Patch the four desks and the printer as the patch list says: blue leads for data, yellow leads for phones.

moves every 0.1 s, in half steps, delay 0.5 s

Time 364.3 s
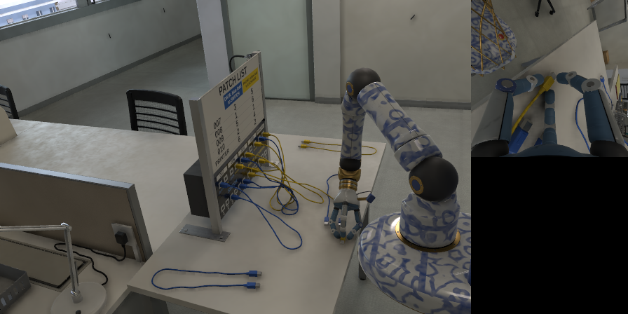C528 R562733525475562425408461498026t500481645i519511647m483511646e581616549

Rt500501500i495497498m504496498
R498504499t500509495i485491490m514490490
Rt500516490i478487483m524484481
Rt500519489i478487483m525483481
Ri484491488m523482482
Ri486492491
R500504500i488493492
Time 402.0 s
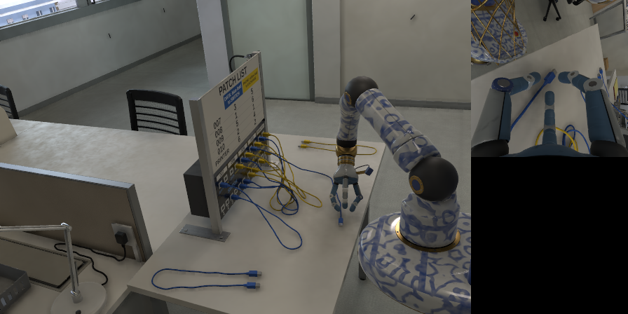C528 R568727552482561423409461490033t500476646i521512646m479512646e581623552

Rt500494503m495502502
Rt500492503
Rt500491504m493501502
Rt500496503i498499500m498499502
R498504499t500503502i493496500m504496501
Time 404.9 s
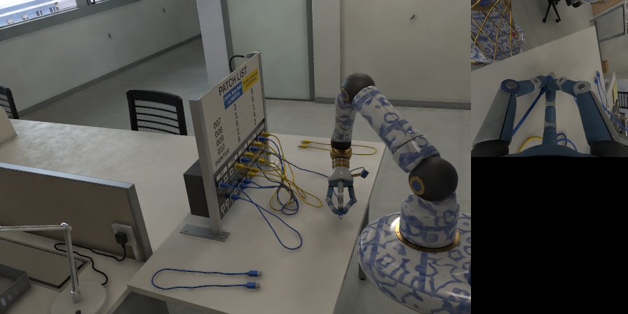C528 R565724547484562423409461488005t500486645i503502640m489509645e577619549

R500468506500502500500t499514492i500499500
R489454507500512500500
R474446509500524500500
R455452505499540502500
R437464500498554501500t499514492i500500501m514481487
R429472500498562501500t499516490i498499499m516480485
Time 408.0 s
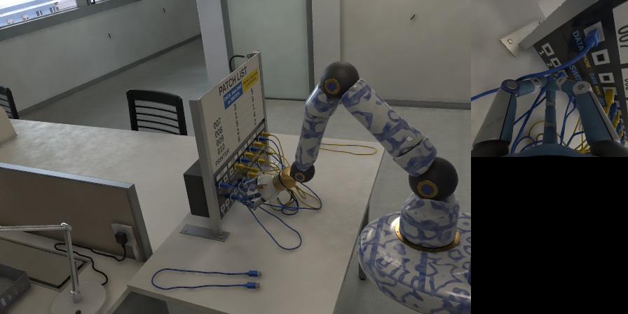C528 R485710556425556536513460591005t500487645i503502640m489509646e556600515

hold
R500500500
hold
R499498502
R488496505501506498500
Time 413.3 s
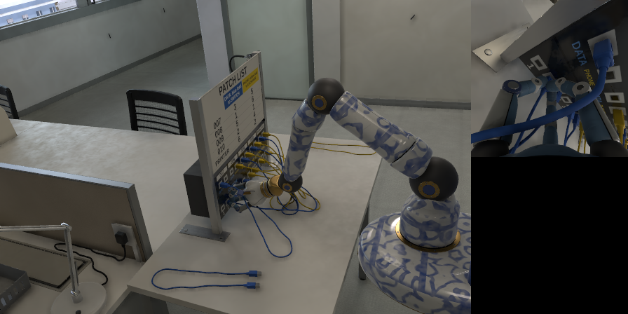C528 R474714561421547540518457588003t500488645i501501639m490510646e548609517

hold
R495502503t500518490i489493492m523483482
R498502501t500506496i501500500m510490492
R500502500t500492500i515508506m495499499
R501500498t500488501i520511507m489503501
R503500497t500487502i520511507m487503501
R507500496i511506503m487503501
R516494496t500498500m488502501
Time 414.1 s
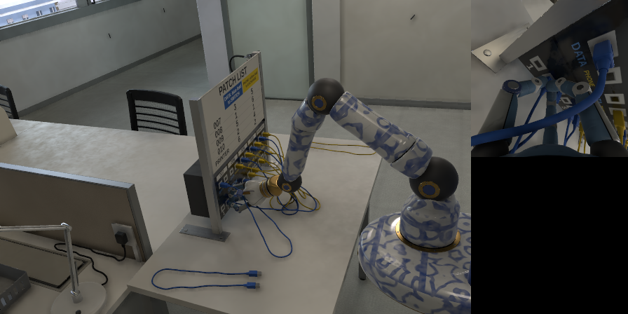C528 R474714561421547540518457588003t500488645i501501639m490510646e548609517

R523484494499500498500m490502501
R538470486497500495500t500501500m492502502
R553458478496500493500i499499500m496502501
R565446472495500490500t500504499i493496498m508497498
R574438464495502488500t500509497i488493495m516493495
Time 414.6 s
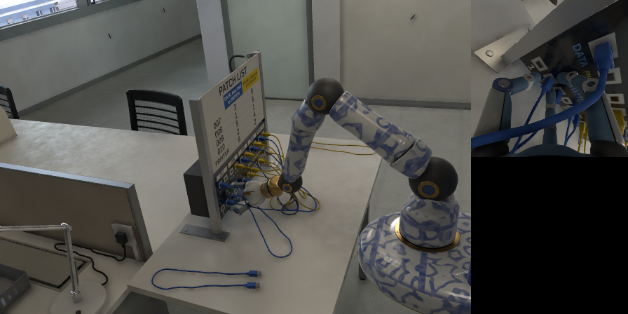C528 R474714560421547539518456588032t500474647i521512646m482512645e548609517

R576438454493514488500t500499500i501501500m504499500
R568446447493528488500
R540472451493544489500t500495502
R513498456493556494500t500498501
R499512456495562496500
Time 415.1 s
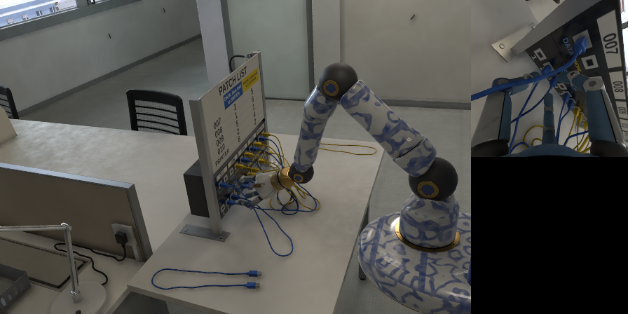C528 R485705556423552538516458589036t500475646i521512646m474513647e558597513

R496514457497562497500
R494516457497564497500
R494516457495566496500
R494516457494566498500
R494518458494566498500
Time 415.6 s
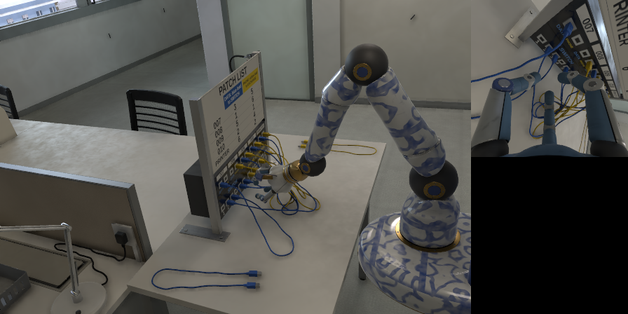C528 R500695545442560555539461583033t500475647i521512646m479512646e567584492

R495518461494568498500
R495518461494568498500
R497516461494566500500
R496516463494564500500
R498516466494564500500
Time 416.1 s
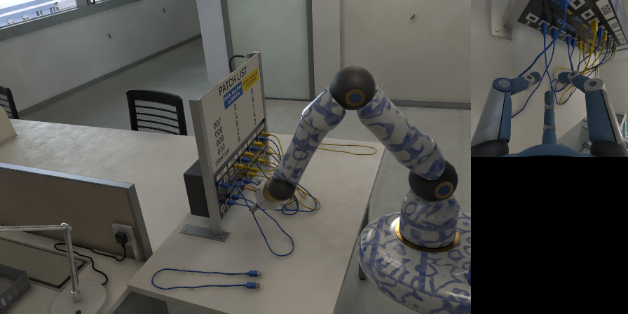C528 R500699535483564575578462549034t500475647i521512646m478512646e555591475

R498516466495566503500
R497516468495566503500e465556542
R497516468495566503500e470554564
R498514470497566503500e476554572
R500514471497566503500e485550571
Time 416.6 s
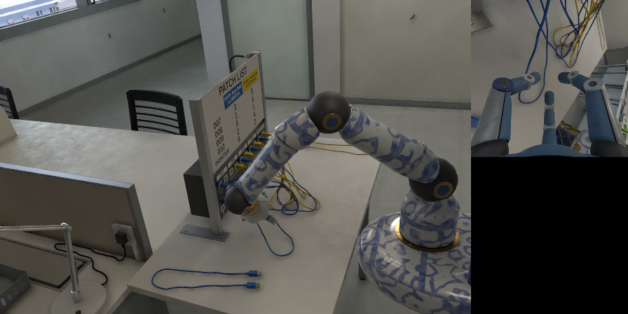C528 R501703524529567568593463497034t500475647i521512646m478512646e541605476

R501514469496566505500e491544570
R500514471498566506500e500538571
R502514473499560504500e504532564
R503512478499552502500e508524557
R501508482499542502500e513514548
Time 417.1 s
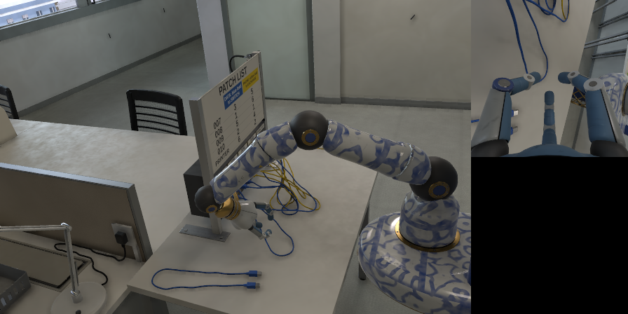C528 R501707514560571537576465445034t500475647i521512646m478512646e532619488

R500506485499530502500e512508535
R500504492499518502500e508504523
hold
hold
hold
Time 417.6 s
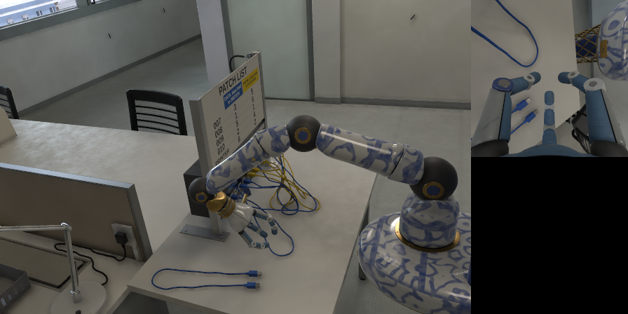C528 R501711505568573500536466413034t500475647i521512646m478512646e532629505

hold
B504502500
B513508500
R498500499 B522514500
B529518500
B532519500
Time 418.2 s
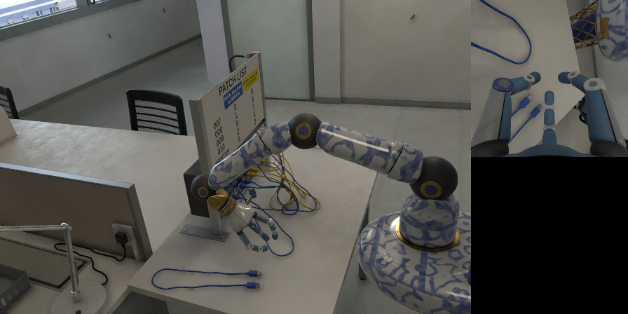C528 R501712503566574490523466409034t500475647i521512646m478512646e533630510

B531518500
B526516500
B518511501
B508505500
hold
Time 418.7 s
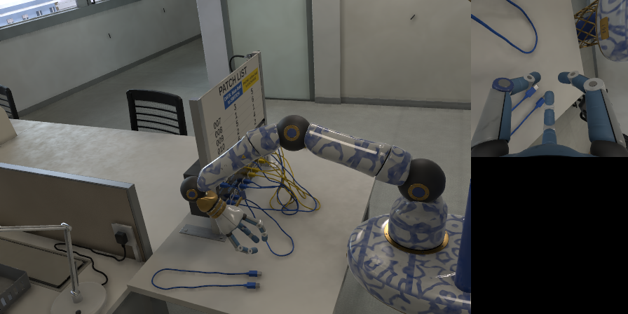C528 R492712501566574490523466409034t500475647i521512646m478512646e523630509

hold
hold
hold
hold
R500514500499500498500e496518505
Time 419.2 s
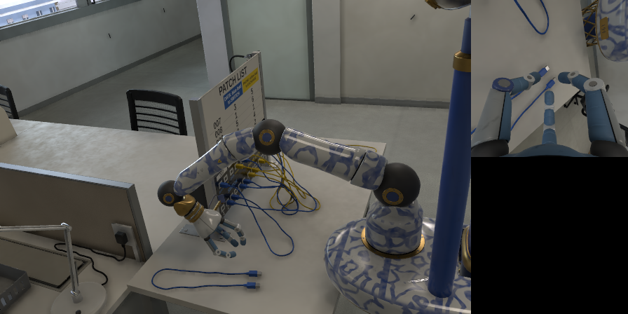C528 R477712499566574490524466409034t500475647i521512646m478512646e510630507

R500530500500500494500e491540510
R500544500499500489500e484558504
R501550498498498487500
R499544498497498482500
R498532499498500480500
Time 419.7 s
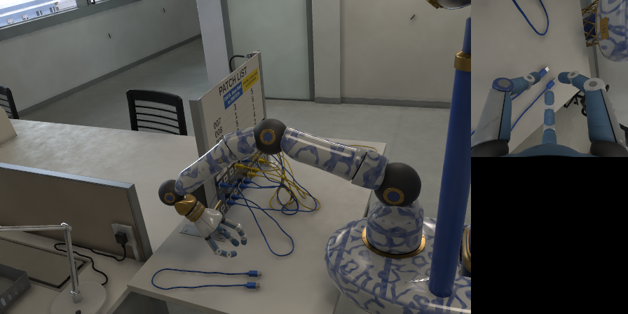C528 R478712500566574490523466409034t500475647i521512646m478512646e510630507

R500518500498500487500
hold
hold
hold
R527514485502498501500t500502500i499499500m501500500
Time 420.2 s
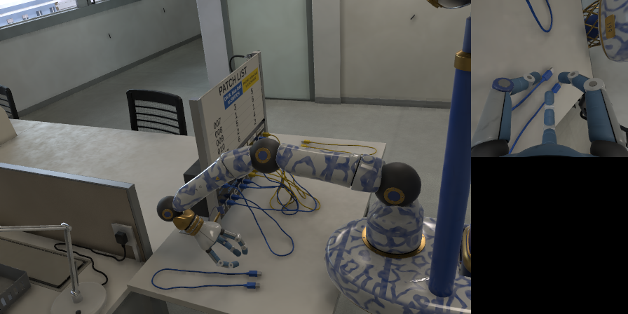C528 R478722500574566489520462410034t500475647i521512646m478512646e505646506

R550528471502496499500t500504499i496498499m504498499
R543530475t500501500i499499500m501500500
R521530487e509508519
R507524496
R502516499
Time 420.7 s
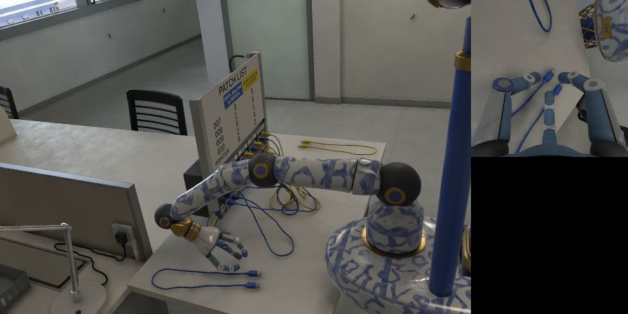C528 R478725499578562488518460410034t500475647i521512646m478512646e504653504

R501508498
hold
hold
R499506498t500503501i496498501m503497501
R498508499t500509501i491495501m508494501
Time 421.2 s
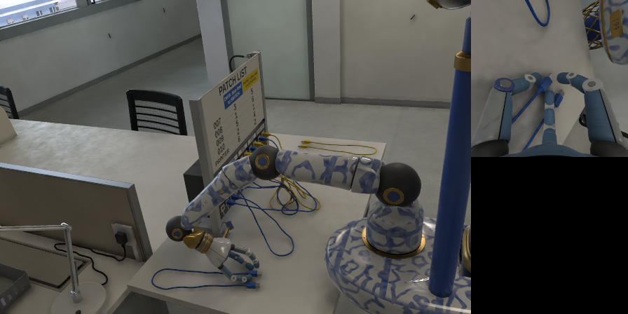C528 R486732495578561490519461410030t500477647i520511646m480512646e506650508

Rt500509501i490494500m509493500
R500506500t500506497i489494494m510492495
Rt500513492i481489486m519486486
Rt500518488i477487481m525482479
Rt500519489i483490487
R498504499i486492490m523482481
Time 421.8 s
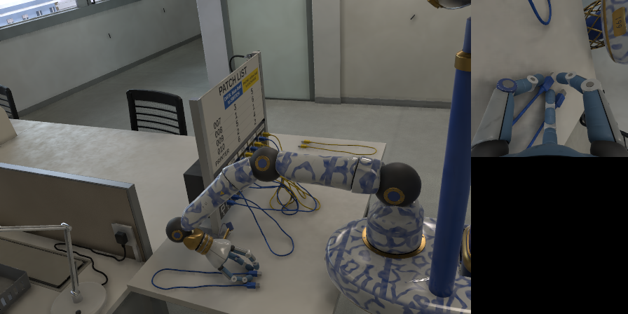C528 R486733495578561491519462410021t500483646i517510647m484511647e505651508

Ri488493492m523481481
R500504500
hold
hold
Ri489493494m523480480
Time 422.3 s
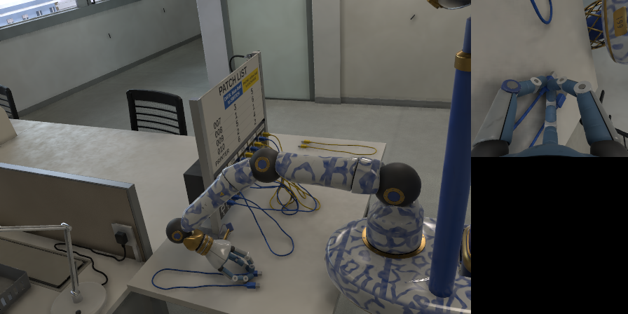C528 R486734495579561491519461410005t500488645i503502639m489510646e505651508

hold
R500500500
R500494500
R500480500t500519488i490494494m523479479
R500466500t500518489i491495495m521480481
R500460500t500513493i498499500m515483487
R500460500
R500474500m515482487
hold
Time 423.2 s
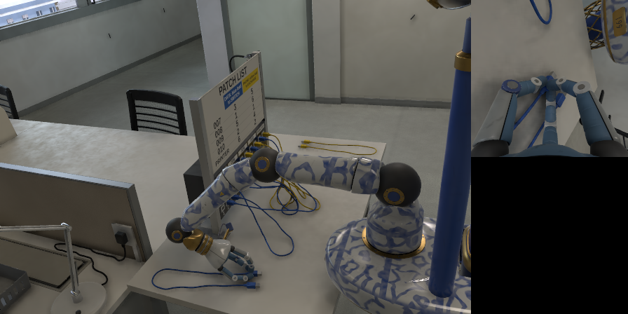C528 R486733495579561490519461410004t500487645i503502640m489510646e505651508

R500498500
hold
hold
R496488501
R491472502
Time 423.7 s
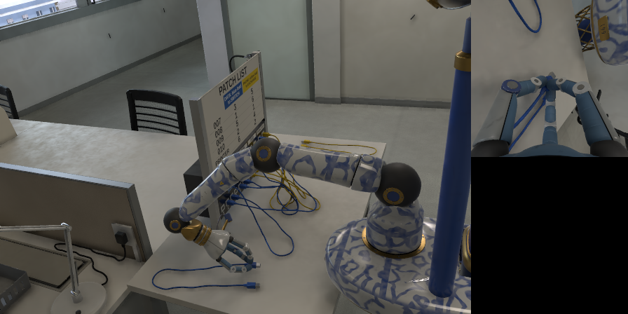C528 R486724495578562490519461410005t500487645i503502641m488509646e507644509

R489456507500488500500t499514492i498498499m515481486
R490446514498474499500
R491454524501456498500
R497470532501442498500t499516491i497498498m517481485
R497480537501434498500t499518489i495497496m519480482
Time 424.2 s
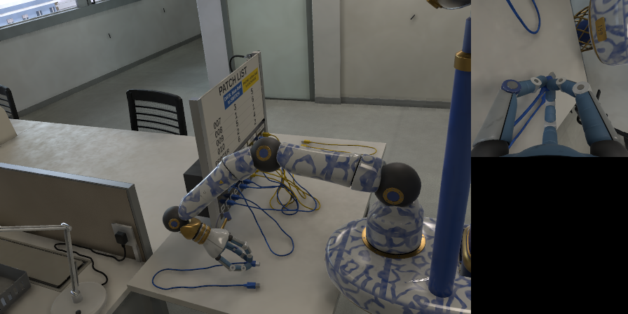C528 R485722495578561490519461410005t500487645i503502641m488509646e507644509

R497480539501430498500t499520488i492495495m522478480
R499472539502430499500t499521486i492495494m523478478
R498460541502432499500t499521486
R499448544502432499500t499521487
R501442544502430499500t499520488i493495495
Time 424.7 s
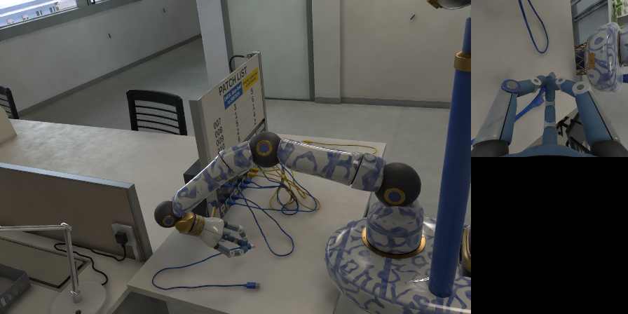C528 R483712502577561518550460423005t500487645i503502641m488508646e506637504

R502448542500432500500
R504456543500432500500e562420517
R508464544500432500500
R510470545500434500500t499518489i496497498m520478481
R510474545498434501500t499520487i494496496m523477478
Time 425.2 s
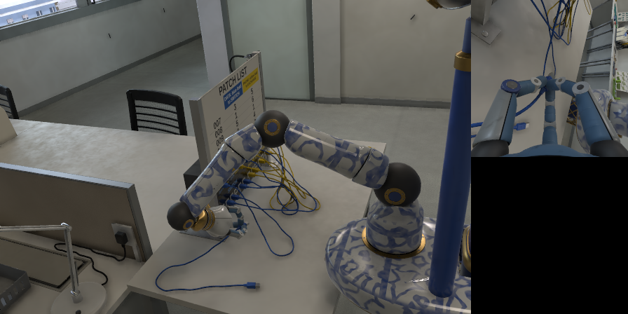C528 R482701515552559562586460467004t500487645i503501640m488508646e511621501

R511478545498432501500t499521487
R516480544496432499500t499522486
R516482544496432499500t499521487
R518486545498432499500e604452496
R520490544498432499500t499521488i495496497
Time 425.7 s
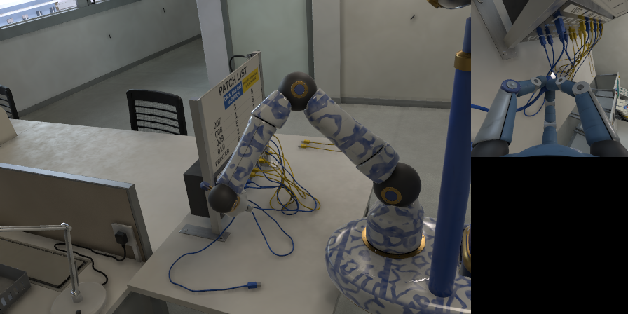C528 R481691527505559580588460525005t500487645i503501641m488508646e529599504

R523494542500434500500t499521487
R525500541500438500500
R518518539500446500500t499521486m523476477
R502536536501456502500t499521486i496497497
R485550529501470504500t499521487
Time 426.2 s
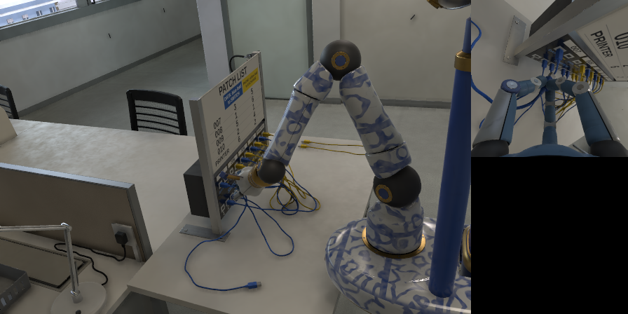C528 R484687539457561566555460573005t500487645i503501641m488508645e555582504

R480556517502486507500t499521487m522476478
R480558504502496509500t499518489i500499500m518478482e481564584
R480556502504498507500t499514492i504501503m514481486e476564574
R484552504504500507500t499515492m516480485
R487548502504500507500t500514493i491496494m518488488
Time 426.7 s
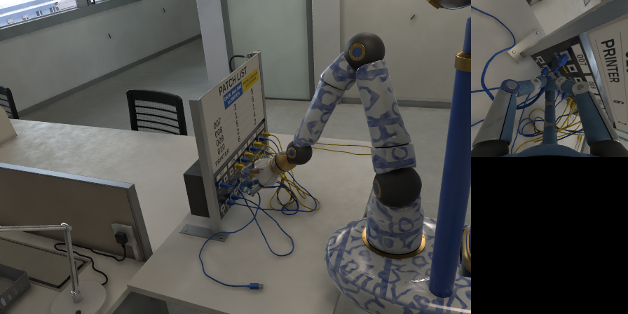C528 R487692547431561538513459590005t500487645i503501641m488508645e572582514

R485542502502500507500i489495492
R484538506503500505500
R484530506503500505500
R486520506
R491510503
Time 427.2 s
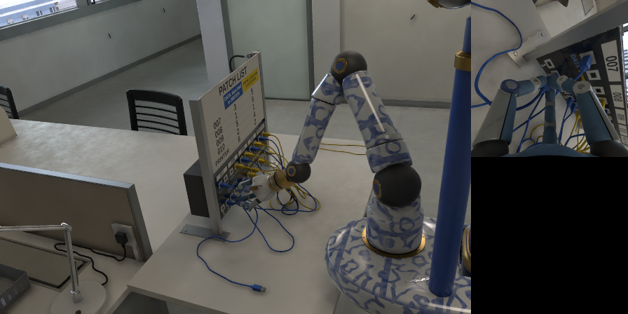C528 R482706549425555537512458590007t500486645i506502643m489508645e568599536

hold
hold
hold
hold
R488500507502502507500
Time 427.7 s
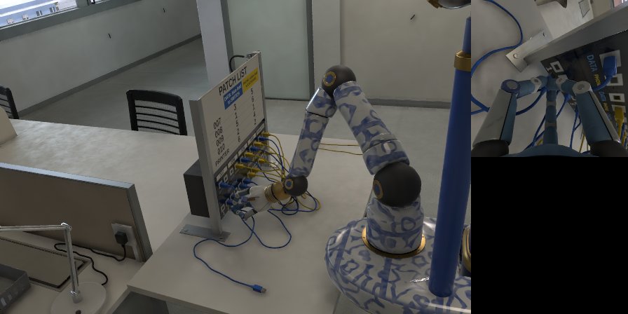C528 R478714550423551537514456589005t500487645i503501641m490510645e563611544

R478498510503502511500
R481500509
R486498506501500502500
R488498505
R490500505
R493500504
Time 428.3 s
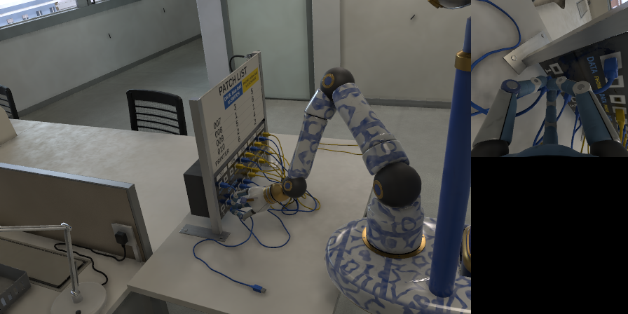C528 R476714551422549539516456588005t500487645i503501641m490510645e562612545

R493500504
Rt500516492i489495493m519485487
Rt500518490i487493491m521483484
Rt500520488i485492488m524482481
hold
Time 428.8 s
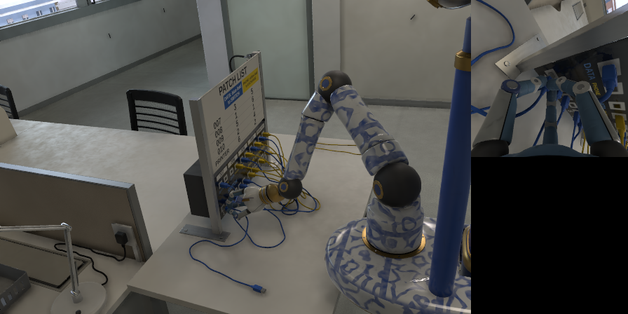C528 R472714552421547539517456588005t500487645i503501640m490510645e560615546

R493502504
R490502505
R488502507
R486502506
R488502507
hold
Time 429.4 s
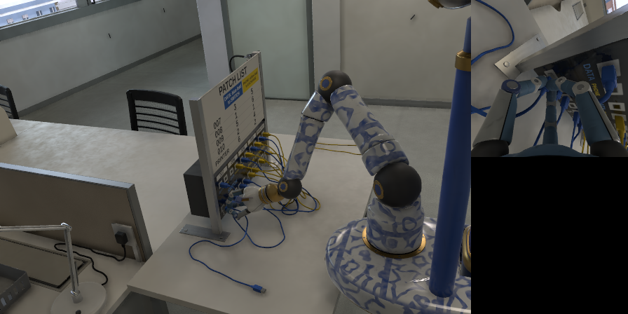C528 R472714552421547539517456588004t500487645i503501640m490510645e560615546

R490502505
R488502505
R488502507
hold
hold
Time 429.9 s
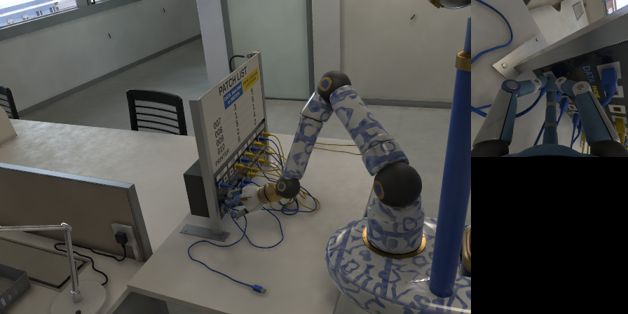C528 R471714553421547539517456588004t500487645i502501640m490510645e559615546

hold
R493502504t500518490i488493491m522484483
R497502503t500508496i498499499m512490492
R499502502t500498501i510506506m499497500
R502502499t500494502i514508507m494500502
R509500497t500493502i516510507m493500502
R517502493i509505503m493499501
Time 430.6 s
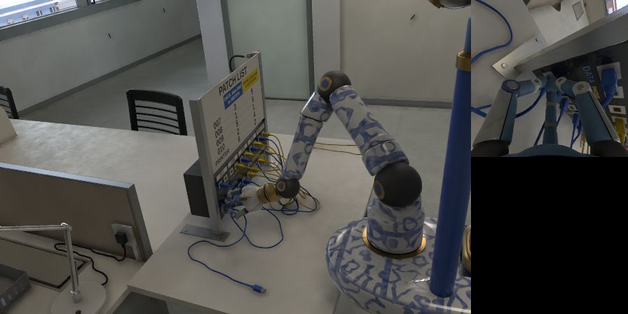C528 R471714553421547539517456588004t500488645i502501640m490510645e559615546

R521502492502498501500i503502501m494499501
R521502492502496501500t500501500m495500501
R514504496t500501500
R504504499500496500500
Rm499501500
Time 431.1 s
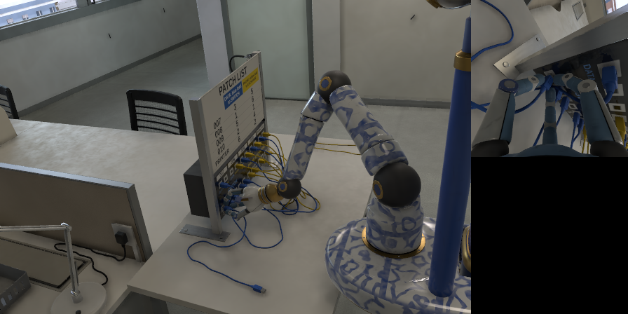C528 R472714552421547539517456588020t500481647i516509646m486510646e560615546

Rm500501500
R500500500
Rm501501500
Rt500504500i497498500m503499500
Rt500506500i495497500m505498500
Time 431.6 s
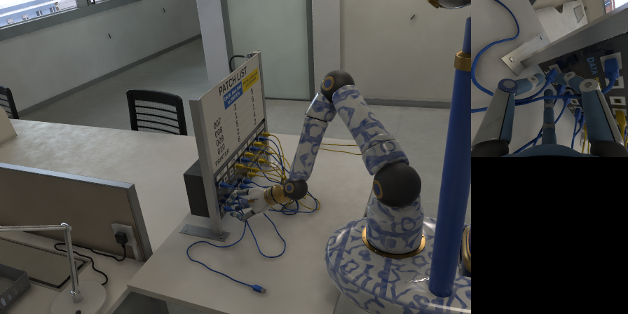C528 R476715551419546537515455588024t500481647i517510647m481509647e562615547

Ri495497500m505498500
Rt500505500i495497500m505497500
Ri496498500m505497500
Rt500505498i493496497m507496497
Rt500511494i487493492m513493492
Rt500501500i499500500m501500500
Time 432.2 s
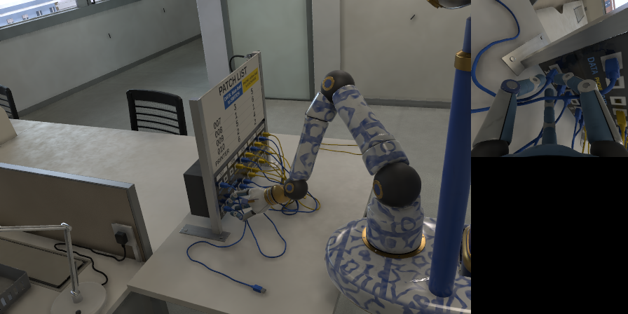C528 R476715551419546537515455588017t500485647i514508647m484509647e562615547

R498500501i502502502m500500501
R495500503t500499501i503502502
R493500504
R491500503
R491500503
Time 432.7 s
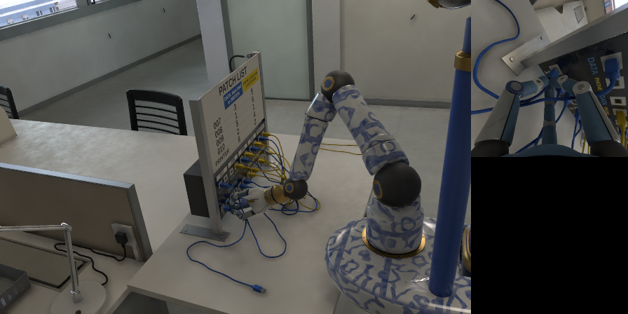C528 R475715551419546537515455588003t500490646i507504645m491505646e562615547

R491498503m502499499
R490498505m502499499
R488500507t500501499
R488500507t500502499
R488500507m503500500
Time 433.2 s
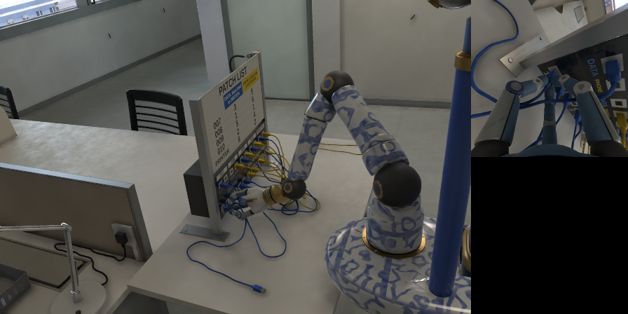C528 R474715552419546537515455588008t500488647i510506647m489506647e562615547

hold
Rt500503499m504500500
Rm504501499
Rt500504499m505501499
R488500507
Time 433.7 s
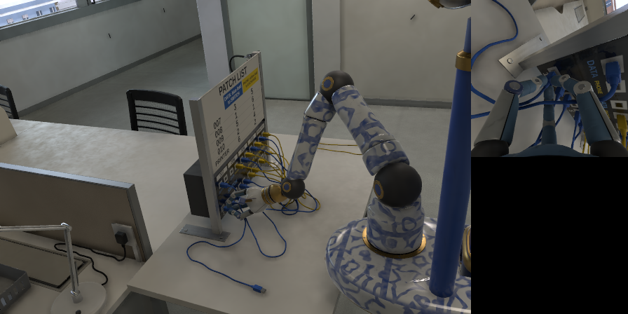C528 R474715552420547537514455588008t500487647i510506647m489505647e561615547

R486500506
R485500508t500504499i499500500m505501499
R484500510
Rt500505499m506501499
R485500508
Rt500504498i500499499
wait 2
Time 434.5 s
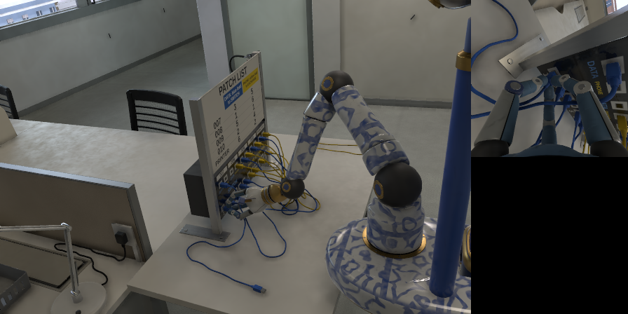C528 R473715552420547537514455588008t500488647i510506647m489505647e561615546

Rm506499498e470486481
Re446470459
Rm506499498e436468449
Re435472445
R490498505502502501500e436478443
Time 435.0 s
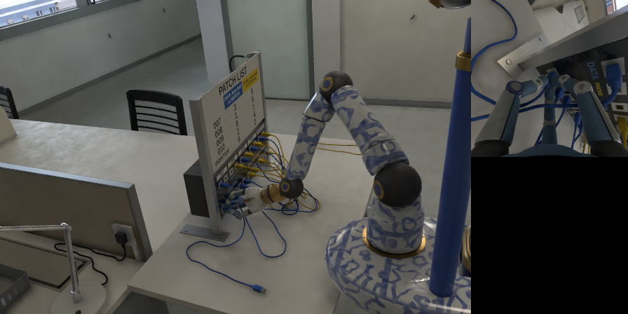C528 R473715552420547537514455588007t500489647i510505647m490506647e561615546

Ri499500500m507499498e438482442
Re441488445
Rm507499497
Rt500505498e484500485
hold
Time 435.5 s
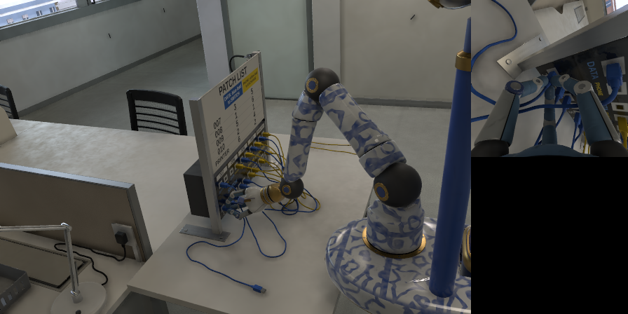C528 R473715552419547536514455588007t500489647i510505646m490506647e549609537

hold
hold
R493498504t500503498i500501500m506499497
R497498503t500497499i506504500m501502498
R499498502t500489499i513508500m495506498
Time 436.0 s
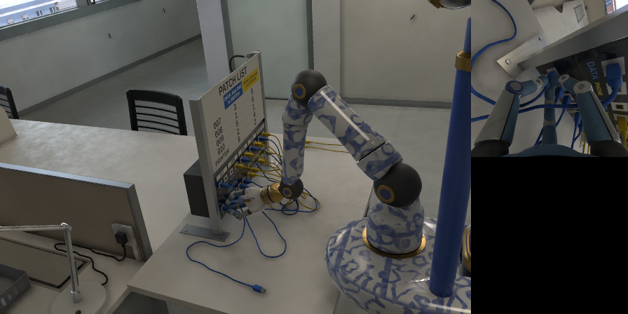C528 R473715552420547537515455588007t500489647i510505647m490506647e539606526

R500498500t500486499i513508500m491508498
R503500497t500488499i512507499m489508499
R509498498t500495501i505503500m489506501
R513492498497500495500i501500500m490505501
R518482497495500490500i498499500m491504502
R523466494491500483500i498498500m492504502
